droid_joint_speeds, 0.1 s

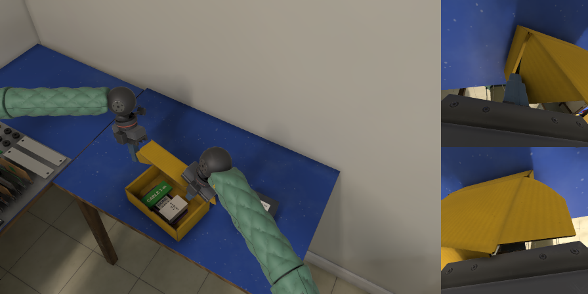R joints 78 42 -81 107 -83 80 -112, 714 -77 152, -14 32 -94, -10 -95 -31, 0. L joints 74 47 -76 105 99 -86 55, 727 164 145, -20 -30 -93, 1 -95 30, 0. Torso joints 666. Base. Camera 247 -460 1154, 53 33 -78, 57 -82 5

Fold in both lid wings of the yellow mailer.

[0.00, 0.00, 0.00, 0.00, 0.00, 0.00, 0.00, 1.00, 0.00, 0.00, 0.00, 0.00, 0.00, 0.00, 0.00, 1.00, 0.000, 0.000, 0.000, 0.00]
